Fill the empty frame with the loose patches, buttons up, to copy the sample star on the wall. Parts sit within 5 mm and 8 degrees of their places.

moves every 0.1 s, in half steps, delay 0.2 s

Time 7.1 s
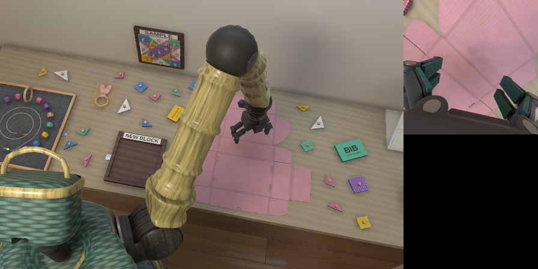C562 R560845436500600501594499534112e525679397

hold
hold
R491484504500500500460
R478468511500500500460
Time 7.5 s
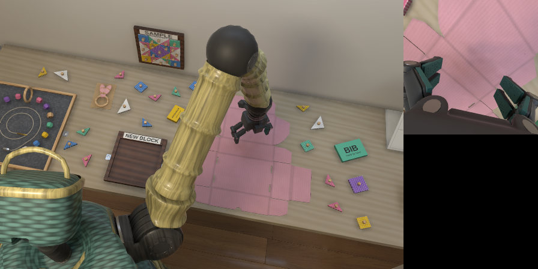C562 R560845436500600501594499534112e525679397

R445472530500498500460
R412486549500494500460
R395496562500492500460
R390498566500490500465
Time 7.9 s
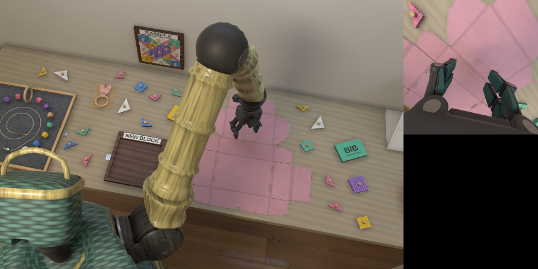C562 R549840443500600501593500536057e515676398

R389498564500490500500
R387498563500490500500
R387500563501490502500e420510526
R389500564501490502500
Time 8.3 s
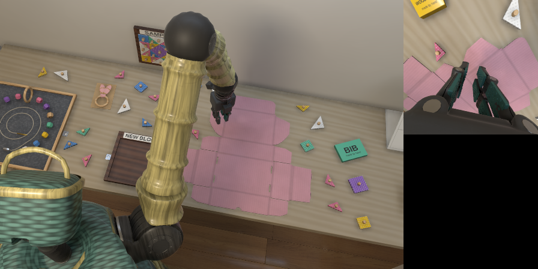C562 R525840456501600500591499542022e497677405

R390500566501488502500
R390498566501488502500
R390498563501490502500
R387498566501490502500
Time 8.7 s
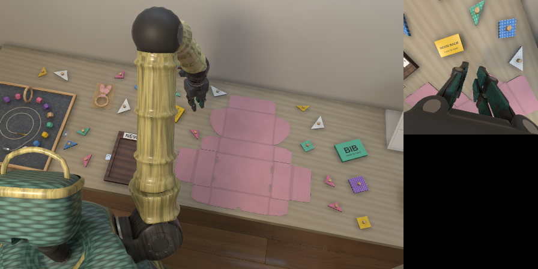C562 R501840470501600500587499549022e480680411

R387500566501488502500
R390500566501488502500e427528516
R390498566501490502500
R389500564501490502500
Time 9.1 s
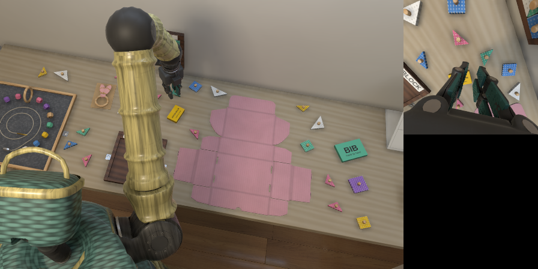C562 R477840484500600500583500556022e463685414

R390504563501490502500
R398510560503490500500
R415522550503492500500
R437534536
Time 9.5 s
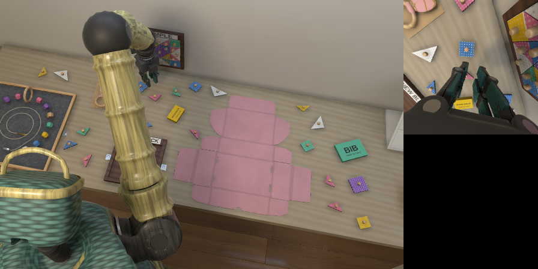C562 R454841498500600500578499562022e449693418

R470538520501498502500
R492534506
R503518500
R502506499
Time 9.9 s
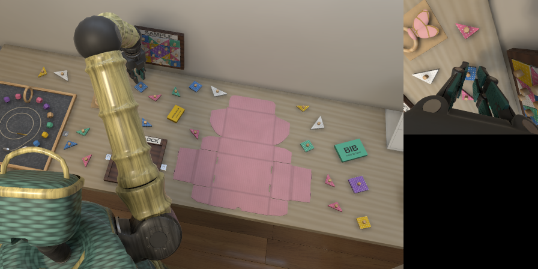C562 R445849503500600500577500564022e445701422

hold
hold
R499522498
R496542498e489530518
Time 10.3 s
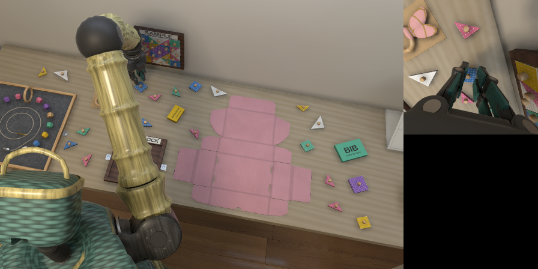C562 R445850503500600501577500564022e445701423

R497542500e489528515
R499524498499500498485e495516511
R500506497e501506504
R500500497e501500502
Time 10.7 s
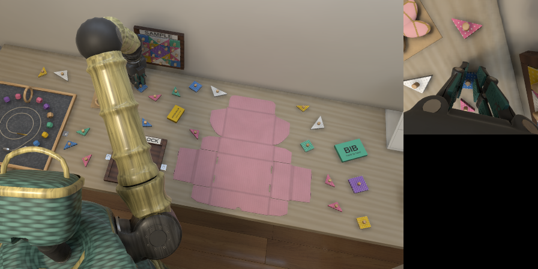C562 R445857503500600500577500564021e444706426

Re502500499
hold
R502500499
hold
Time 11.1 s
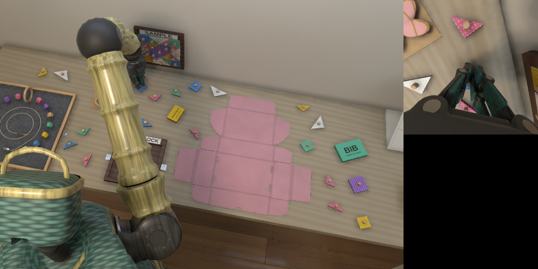C562 R445857502500600500577500564011e444706426

hold
hold
R499476498
R500452493500502500500
R495430466500514500500
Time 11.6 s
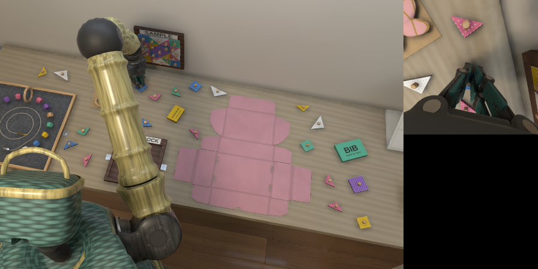C562 R445857502500600500577500564011e444705425

R493426436500526500500e472432434
R489444407500540500500e457434425
R488472385500552500500e451446427
R489492377497558500500e448456429
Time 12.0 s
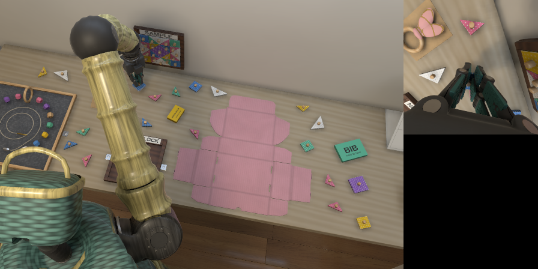C562 R444843493500600501585499553011e439692412

R491498375497558500500e450464432
R489500374497558500500e453468433
R488500372497558500500e463468433
R489504374498558501500e487466445
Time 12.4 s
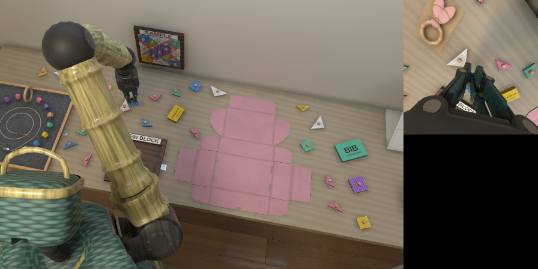C562 R442841467500600501599500514011e429683397

R491512380498554501500e495470456
R494526400497540500500e496488481
R494540428497526500500e500506507
R494542462498514501500
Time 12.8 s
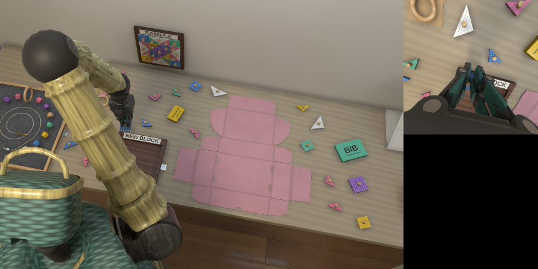C562 R440843441500600501596500474011e427678388

R499534488
R502520499
hold
hold
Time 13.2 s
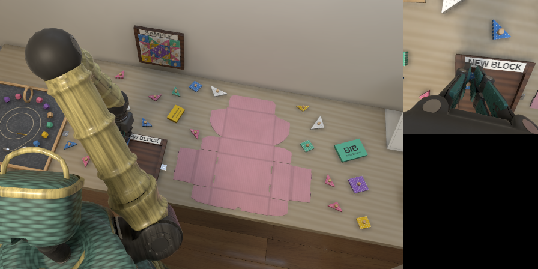C562 R440851434500600500594500465011e429680394

hold
R499506498
R499514498
R499516498502500499500
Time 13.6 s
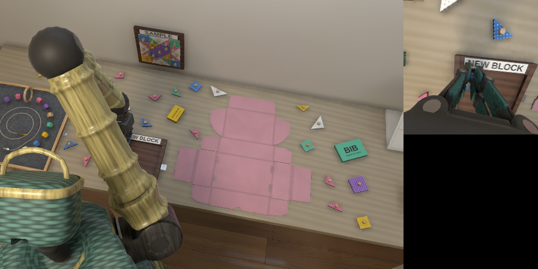C562 R440851434500600500594500465011e429680394

R500512500
R500510500
R498508501
R497506502
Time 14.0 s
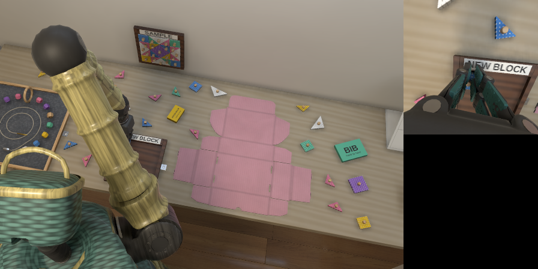C562 R439854434500600501594500465011e430682397

R497504502
hold
R498500501
hold
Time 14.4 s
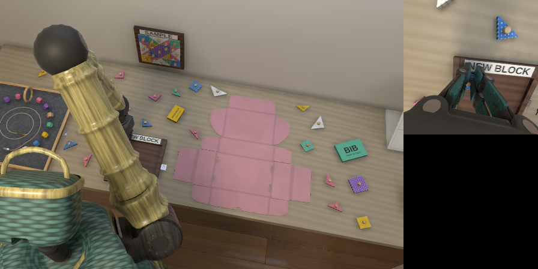C562 R439856434500600501594500465011e430683398

hold
R500500500500500500510
R500500500500500500505
hold
hold
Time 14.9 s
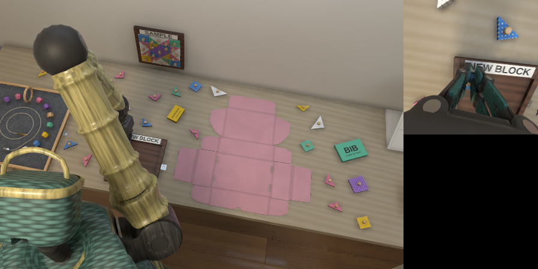C562 R439856434500600501594500465020e430683398

R500494500
R500476500
R498454507500498500506
R493438538500492500500
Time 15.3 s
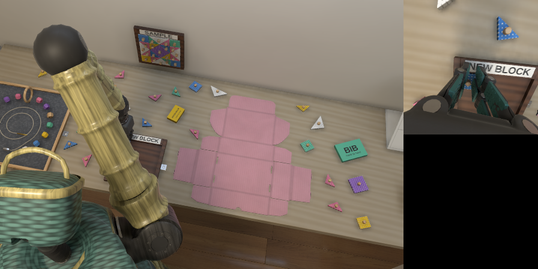C562 R439855434500600500594500465016e429682396

R490436574500486500500e488484469
R488456605500480500500e499504506
R488482623500474500500e503526538
R485502625499472498500e501542556
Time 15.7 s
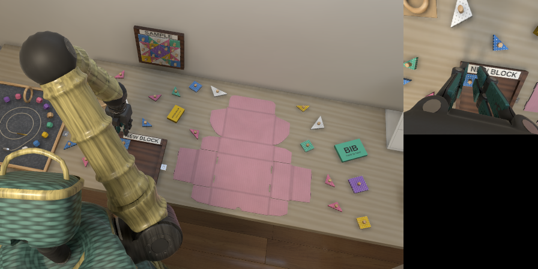C562 R437842445500600501596500472022e427679390

R483512622500474500500e505548564
R487530597503478500500
R492544568503486500500
R495544534
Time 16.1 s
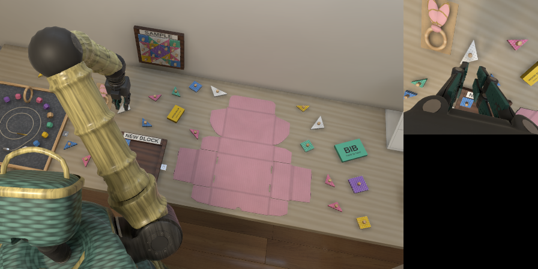C562 R434843471500600500600500492022e427689403

R497536510
R499520498503498500500
hold
R500500500500500500500
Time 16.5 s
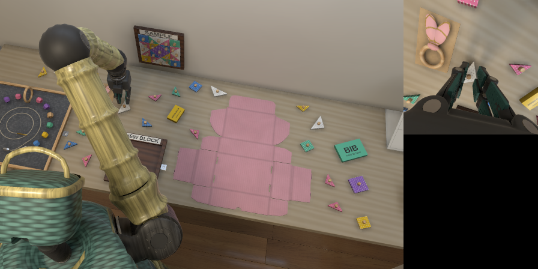C562 R433851477500600500600500496022e428695409

hold
hold
R500514500
R500528500
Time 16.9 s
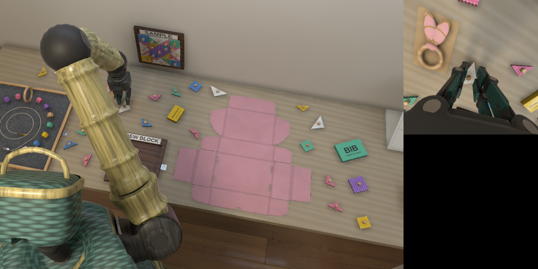C562 R433852478500600501600500496022e428695409

R500530500
R500518500500500500485
R500508497
R499502496
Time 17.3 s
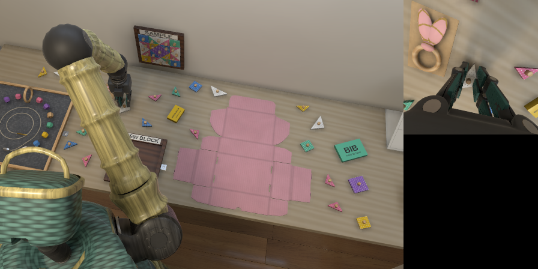C562 R433857478500600500600500496022e428698412

hold
hold
hold
R500478500
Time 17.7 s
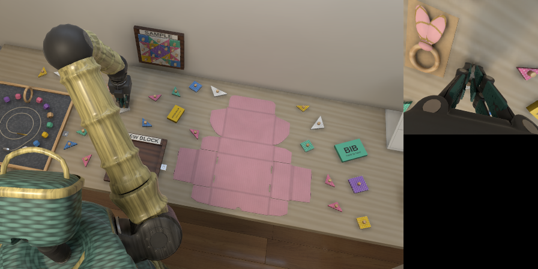C562 R433857477500600500600500496010e428698412

R504454495501506502500
R514432472500522500500
R529428444500540500500
R542446419500564500500
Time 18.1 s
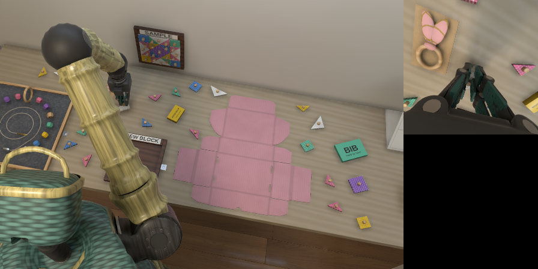C562 R435849475500600501599500489010e428692406

R555470403499584498500e493454440
R558488393497594500500
R557498389497596500500e513466463
R555508385497594500500
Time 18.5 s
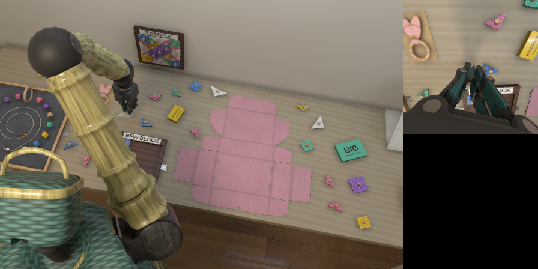C562 R445841455500600501578501437010e427681393

R551516391500588500500
R539532412499566498500
R527546438497544500500
R515548469497522500500
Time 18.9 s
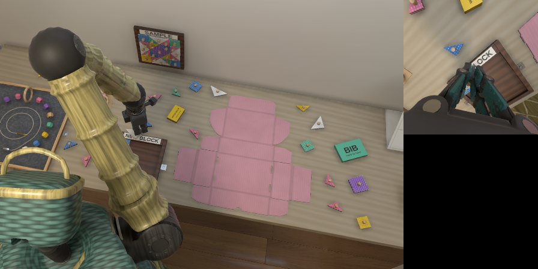C562 R456844433501600501527501404010e433676391

R506536491
R499518498
hold
hold
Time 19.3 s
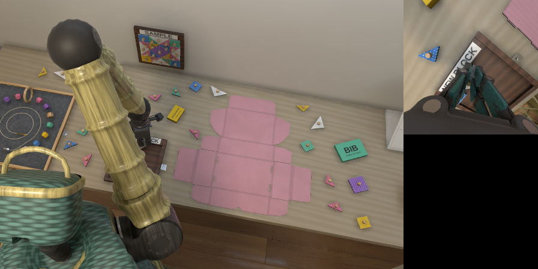C562 R458852429501600500517499402010e439680399

hold
R501502502501500502500
R501506502
R501510502
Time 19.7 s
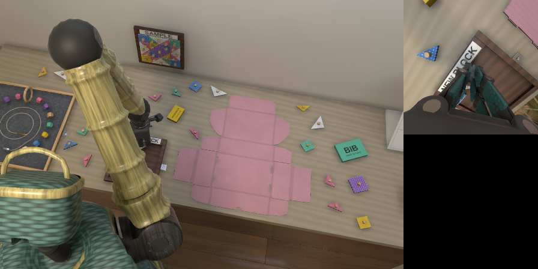C562 R458852429500600500517500402010e440679399

R500510500
R498508501
R498508501
R500506503
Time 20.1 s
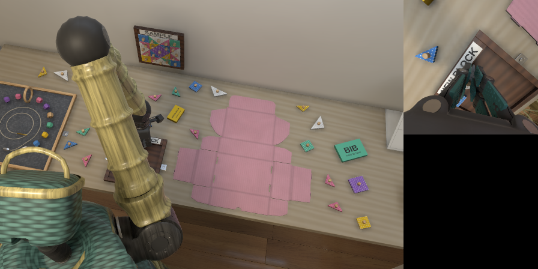C562 R458855430500600500518500402010e443681402

R500504503
hold
hold
R500500500500500500510
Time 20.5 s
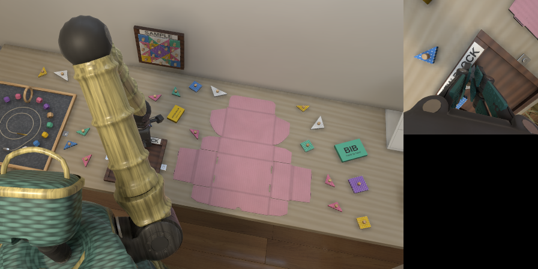C562 R458856430500600500518500402010e443681403

R500500500500500500505
hold
hold
R499496498
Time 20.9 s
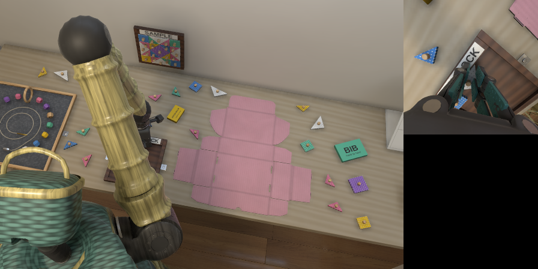C562 R458856430500600500518500402016e443681403

R499478498
R494456505500496500506
R473436527502480499500
R446434552500460500500
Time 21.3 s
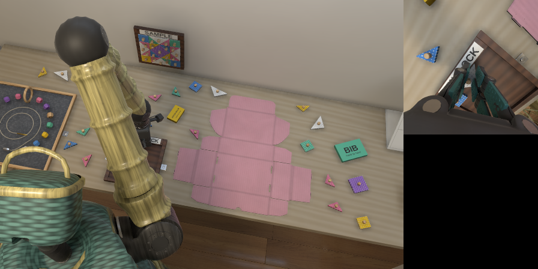C562 R458851430500600500519500402018e439679398

R423454574500440500500e453496460
R409478589500422500500e479510498
R402494597500412500500e483522517
R397498596500410500500e484528529
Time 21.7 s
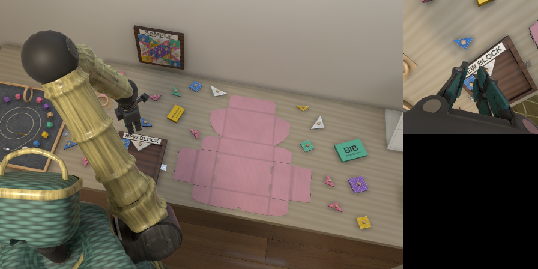C562 R442841445500600501557500418022e427678389

R393500591500410500500
R393500591501410502500
R395502590501410502500
R393500588501410502500
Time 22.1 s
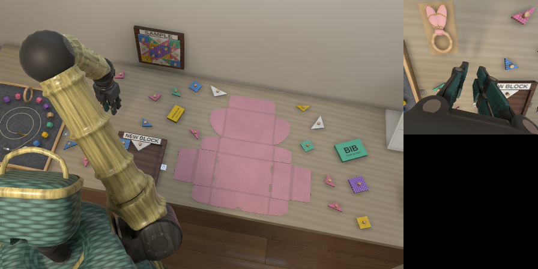C562 R420841465501600500596499471022e424684395

R393500584501412502500
R393500581501412502500
R395502580501410502500
R396502578501410502500
